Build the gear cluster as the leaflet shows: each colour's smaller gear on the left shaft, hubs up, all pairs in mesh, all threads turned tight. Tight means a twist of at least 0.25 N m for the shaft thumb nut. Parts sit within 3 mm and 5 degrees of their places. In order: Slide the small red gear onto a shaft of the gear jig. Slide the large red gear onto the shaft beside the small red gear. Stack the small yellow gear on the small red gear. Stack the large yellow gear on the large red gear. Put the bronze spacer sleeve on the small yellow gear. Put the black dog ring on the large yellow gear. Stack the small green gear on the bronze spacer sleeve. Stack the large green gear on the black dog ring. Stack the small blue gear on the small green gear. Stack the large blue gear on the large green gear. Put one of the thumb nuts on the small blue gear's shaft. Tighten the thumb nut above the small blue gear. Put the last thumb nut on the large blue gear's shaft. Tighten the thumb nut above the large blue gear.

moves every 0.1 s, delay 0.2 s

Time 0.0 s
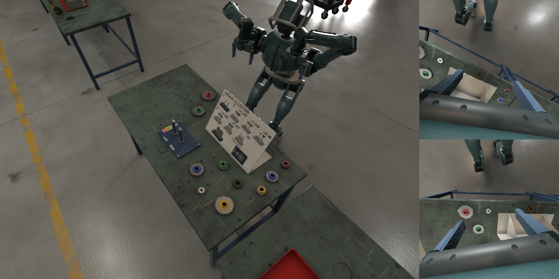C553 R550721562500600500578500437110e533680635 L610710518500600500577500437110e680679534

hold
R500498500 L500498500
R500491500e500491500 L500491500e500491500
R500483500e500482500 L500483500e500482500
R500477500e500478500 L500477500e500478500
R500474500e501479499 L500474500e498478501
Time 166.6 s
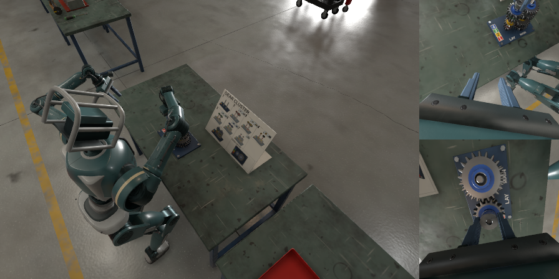C553 R444770485499600500420499439036e466701415 L366748509550587496492500400043e283725467

R500500501500500499511
hold
hold
hold
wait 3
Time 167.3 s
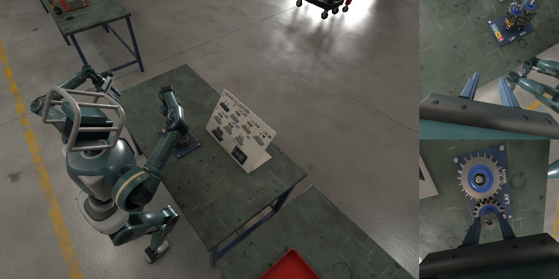C553 R444770485500600499420499440036e465701415 L366748509550587496492500400043e283725467

hold
R500500499500487500500
R500501499500463500500
R500501500500448500500
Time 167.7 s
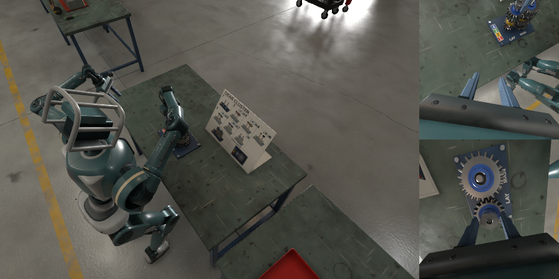C553 R444770486500600500422500437047e466701415 L366748509550587496492500400043e283725467

R500500500500444500500
R501500500499443500500
R501500500499443500500
R500500500500443500500e502502500
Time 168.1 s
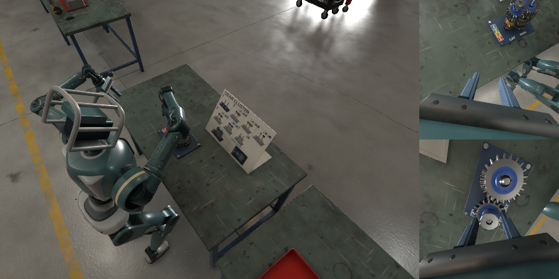C553 R444770485500600500488500401047e467704415 L366748509550587496492500400043e283725467

R500500500500443500500
R500500500499443500500
R500500500499443500500
R500500500500443500500
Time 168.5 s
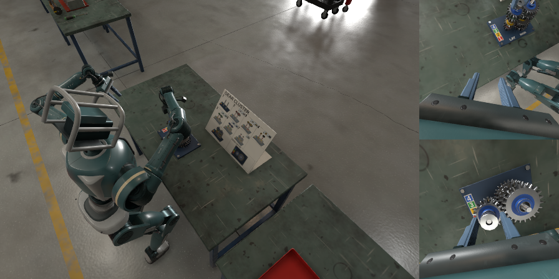C553 R444770485500600500560500420047e468705414 L366748509550587496492500400043e283724467

R500500500500443500500
R500500500499444500500
R500500500499443500500
R500500500500443501500
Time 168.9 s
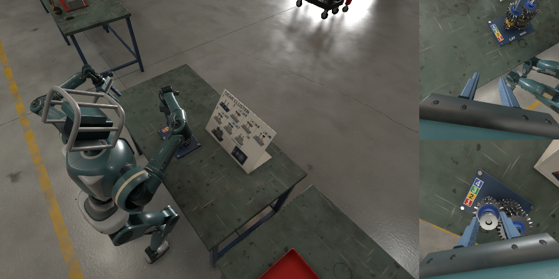C553 R444770485500600500600500494047e469707414 L366748509550587496492500400043e283724467

R500500500500443501500
R500501500499444500500
R500500500500443500500
R500500500500443500500
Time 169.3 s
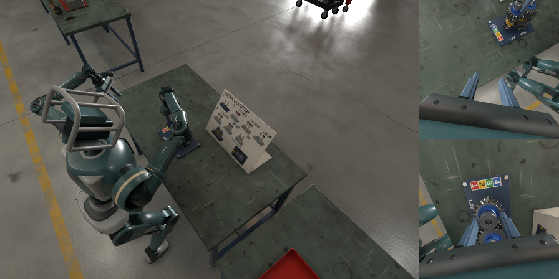C553 R444770485500600500560500580047e470710415 L366748509550587496492500400043e283724467

R501500500500443500500
R500500500499443500500
R500500500499443500500
R499500500500443500500
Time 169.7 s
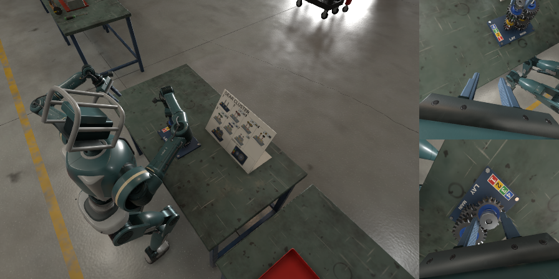C553 R444770485500600500488500599047e470711414 L366748509550587496492500400043e283724467

R500500500500443500500
R500500500500456500500
R500500500500479500500
hold
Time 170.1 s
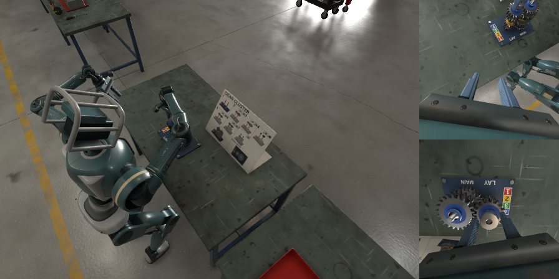C553 R444770485500600500416500555047e470712414 L366748509550587496492500400043e283724467

hold
R500500500500501500460
R500500500500500500460
R500500500500500500460
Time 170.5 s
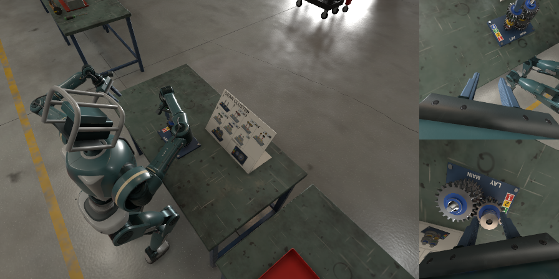C553 R444770485500600500408500538047e471713414 L366748509550587496492500400043e283724467

hold
R501500500499504500500
R501500500500524500500
R501500500500546499500
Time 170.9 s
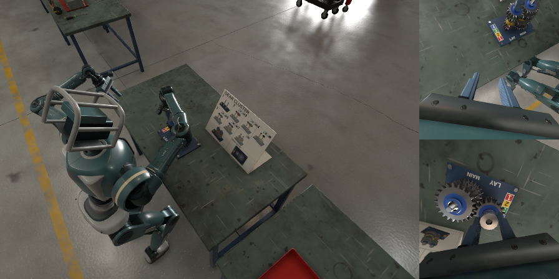C553 R444770485500600501408500538036e470713414 L366748509550587496492500400043e283724467

R500500500500556499500
R500500500500557499500e498495500
R500500500500557499500
R500500500500557499500
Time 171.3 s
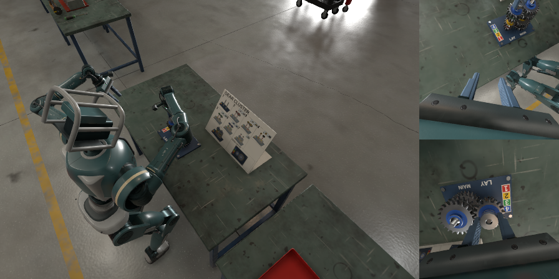C553 R444770485500600500444500583036e470712415 L366748509550587496492500400043e283724467

R500500500500557499500
R500500500500557499500
R500500501500556499500
R500500501500556499500e497493500
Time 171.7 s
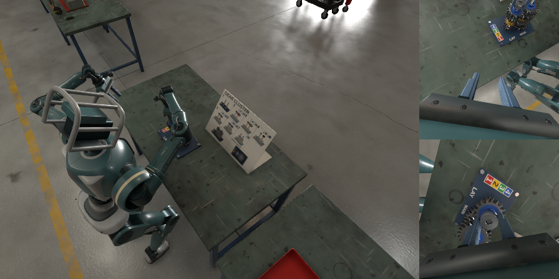C553 R444770485499600500528500596036e470711415 L366748509550587496492500400043e283724467

R500500501501557499500
R500500501501557499500
R501500501500557499500
R501500501500557499500
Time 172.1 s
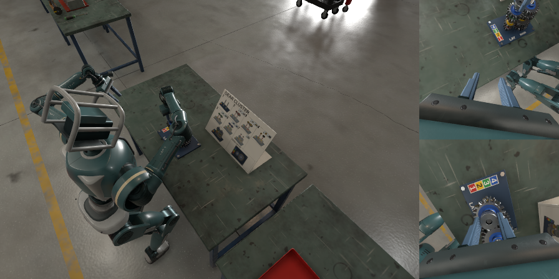C553 R444770485499600500591501541036e469708415 L366748509550587496492500400043e283724467

R501500501500557499500
R501500501500557499500
R501500501500557498500
R501500501500557498500
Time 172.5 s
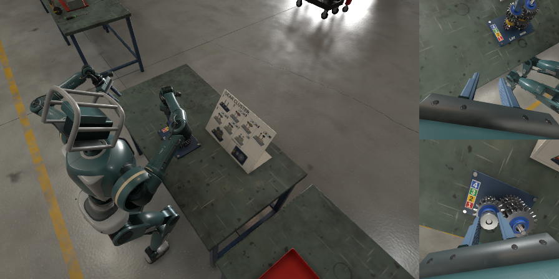C553 R444770485499600500590501457036e469707414 L366748509550587496492500400043e283724467

R501500501500557499500e495492501
R501500501500558499500
R501500501500557499500
R501500501500557499500
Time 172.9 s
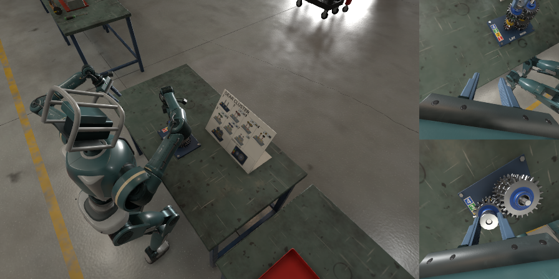C553 R444770485499600500525500403036e468704414 L366748509550587496492500400043e283724467

R501500500500557499500
R501500500500553499500
R501500500499532499500
R501500500499511499500
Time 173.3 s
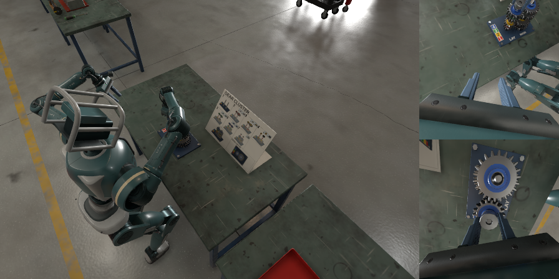C553 R444770485499600500441500419036e467701414 L366748509550587496492500400043e283724467

hold
hold
R501500500500500499511
hold
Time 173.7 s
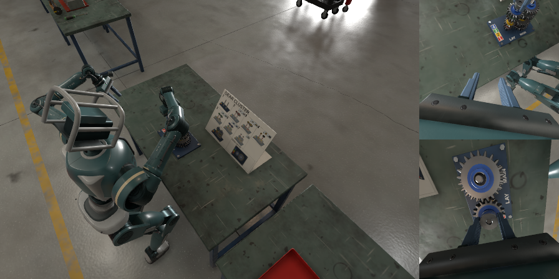C553 R444770485500600500420500439036e466701415 L366748509550587496492500400043e283724467

hold
R499500500500499500500
R499500500500495500500
R500500500499476500500
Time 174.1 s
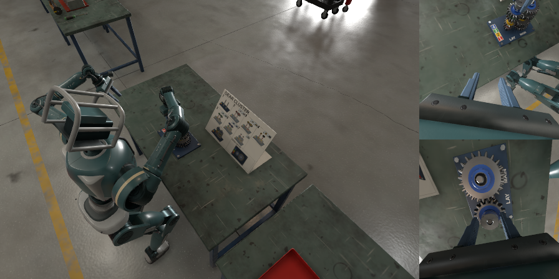C553 R444770485500600500420500440047e466701415 L366748509550587496492500400043e283724467

R500500500499455500500
R500500500500445500500
R500500500500443500500
R500500500499443500500
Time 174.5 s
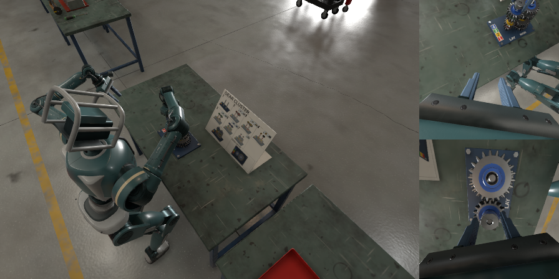C553 R444770485500600500448500415047e466702415 L366748509550587496492500400043e283724467

R500500500499443500500
R500500500500443501500
R500501500500443501500
R500500500500444500500
